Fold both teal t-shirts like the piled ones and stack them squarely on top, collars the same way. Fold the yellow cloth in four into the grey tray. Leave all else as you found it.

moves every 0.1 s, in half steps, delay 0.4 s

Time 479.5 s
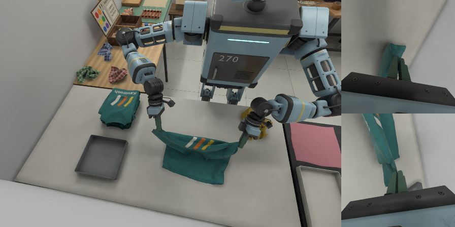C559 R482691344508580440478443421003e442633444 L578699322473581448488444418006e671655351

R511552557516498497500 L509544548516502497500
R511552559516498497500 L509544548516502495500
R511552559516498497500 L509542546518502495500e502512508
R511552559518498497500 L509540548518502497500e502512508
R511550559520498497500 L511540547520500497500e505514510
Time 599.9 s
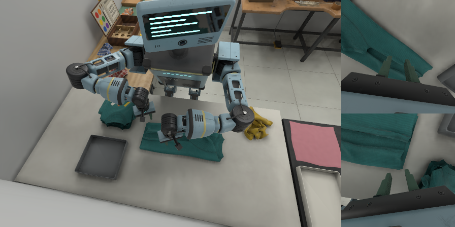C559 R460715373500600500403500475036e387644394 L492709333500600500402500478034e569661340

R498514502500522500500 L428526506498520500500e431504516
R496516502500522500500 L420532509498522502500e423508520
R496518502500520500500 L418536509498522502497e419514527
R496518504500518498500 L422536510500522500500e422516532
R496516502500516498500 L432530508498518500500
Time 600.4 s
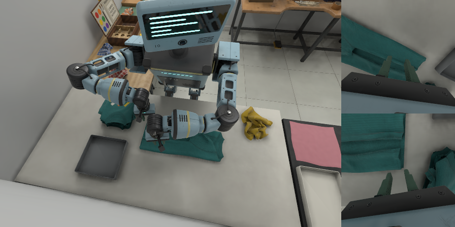C559 R460718374500600500400500498033e387644394 L476712334501600501400501496034e553662342

R496512500500512500500 L448526507498514502500
R498508500500508500500 L464516506498510502500
L482508503
L494502500
hold
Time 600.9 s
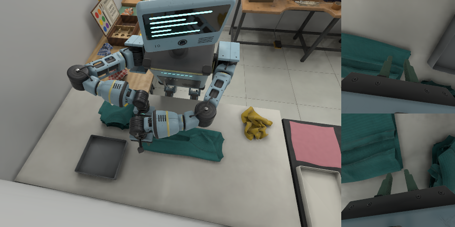C559 R459722375500600500401500516033e386647394 L456721337501600500401501515031e532665350

hold
hold
R498508500494500500500 L500508500496500498503
R498512500490500499500 L498512502492500496500
R498510500 L496510504494500498500
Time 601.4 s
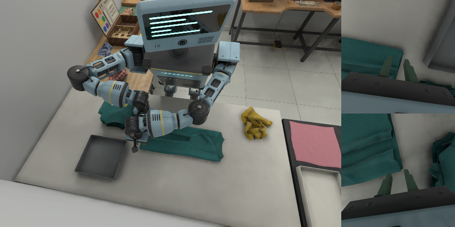C559 R459723375500600500402500520033e386648394 L451723338500600500402500520031e527666353

Le500518502
R500500500500500500503 Le500526502
R500508500494500498500 L500510500494500498500
R496522500488500497500 L498522502488500497500
R496532502490500497500e492518506 L496532502490500497500
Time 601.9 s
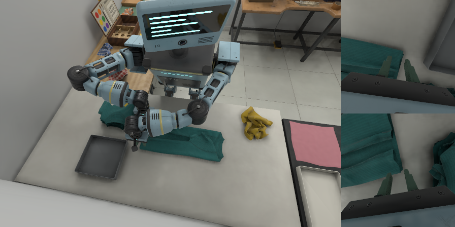C559 R458725375501600496402502520033e385649395 L451725338501600496402502520034e527667353

R498534500494500498500e500514498 L498534500494500498500
R500530498 L500530500
R500528500 L502526500
R500522502 L500518500
R500516500 L500516500
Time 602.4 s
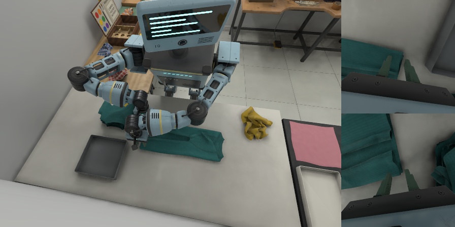C559 R458729375503599490402505520036e384652396 L450729338503599490402505519034e526672354

R500508500 L500510500
hold
hold
R502506498500500502496 L504508500502500500497
R506506498500500502492 L508506500
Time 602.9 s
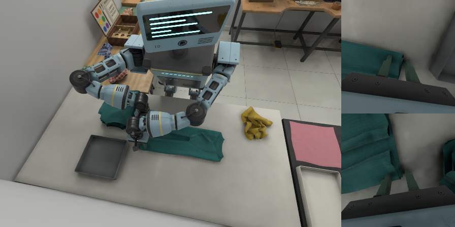C559 R458735375503599489402505519036e384655395 L450735338503599488402505519035e526675355

R506506498 L506506498500500502495
R504506500502500500496 L506506498500500502490
R504506500 L504506498500500500496
R502506498502500502496 L504508498502500500497
R504506498 L506506498
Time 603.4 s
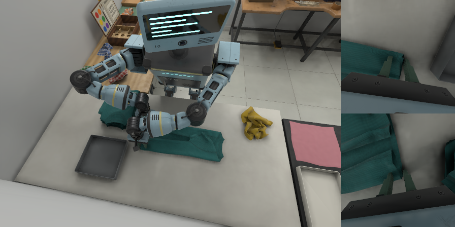C559 R459735375503599488402505519027e385655394 L451735338504599489402506519027e526675354

R504506498500500500495 L506506498500500502497
R504506500500500500500 L506508498
R502506500500500500496 L506508498500500500496
R504506498 L506506498
R504506498500500500494 L506506498500500500494
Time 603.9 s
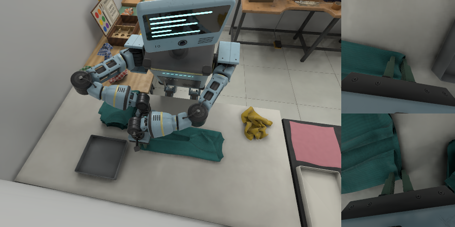C559 R460735375503599489402505519015e386655393 L453735338503599489402505520016e527675354

R502506498500500502494 L504508498500500500494
hold
hold
hold
R500508500502500500490
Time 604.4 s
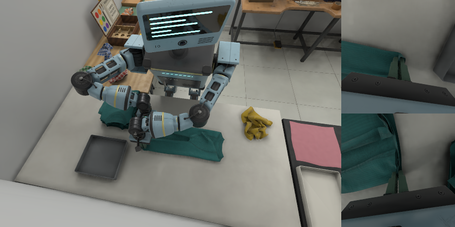C559 R461735374503599488402506519005e387656392 L454734337503599488402505520005e529675353

hold
hold
hold
hold
hold
hold
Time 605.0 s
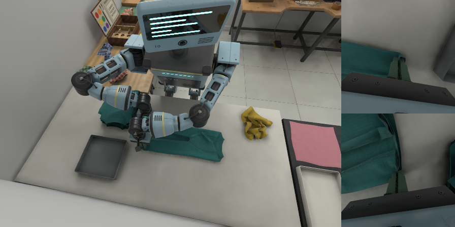C559 R461735374503599489402505519003e387655392 L454734337503599488402505520005e529675352

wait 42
R502496500 L502496500502500502500
R504484500502502504500 L506484500502500504500
R508466500502502506500 L510470497502500506500
R512454497500500508500e519460485 L512458497500500506500
R516450497 L514452497500500504500
R518450497 L516452497
R520452497 L520454497
R524454497 L522452497
R528456496 L528456494500500502500
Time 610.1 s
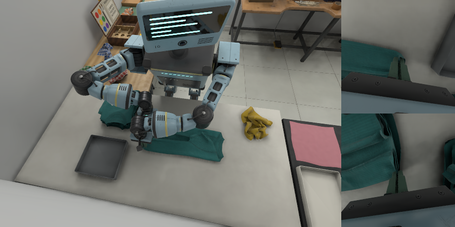C559 R463729374499599489402501520003e390651390 L455729337499599489402501520004e533673350

R530458494502500502500e527464486 L530458494
R532460492502500504500e539464482 L532460494502500504500
R532462494502502506500 L532462496502500506500
R532466494500502508500 L530468494502500508500
R528474494503500510500 L526474495502502508500
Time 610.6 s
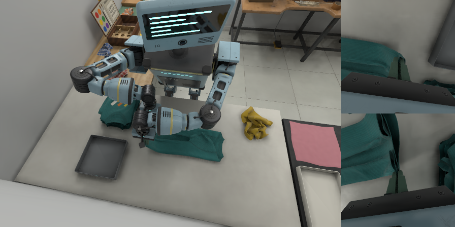C559 R469716373498599489402500520003e395643387 L461716336498599489402500520004e540667346

R522480495502500508500 L522480497502502506500
R514486497500500506500 L516486497500500506500
R508494500
L502498500
hold
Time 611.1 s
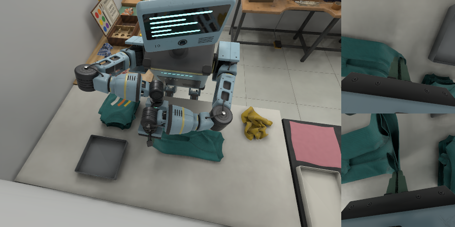C559 R477706371492599491402494520003e405634382 L469706334492599491402494520004e550664343

L500500500
hold
hold
hold
hold
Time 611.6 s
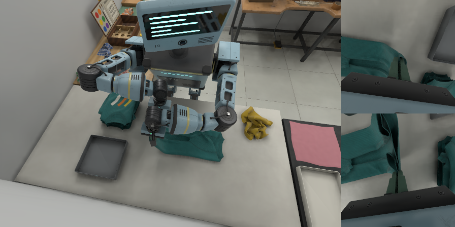C559 R479704371489599491402491520003e409633381 L471704334489599491402491520004e554664342

B500503500
B500507500
B500512500
B500517500
B500522500
B500525499
B500529499
B500532500
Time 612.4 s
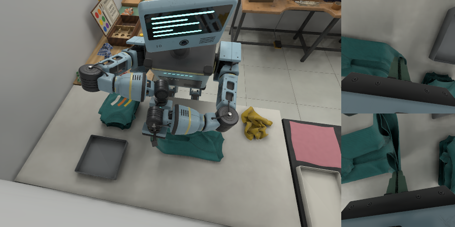C559 R481705370490599491402492520003e411633380 L474704333489599491402491520004e556664341

B500534500
B500535499
B500537499
B500537500
B500537500
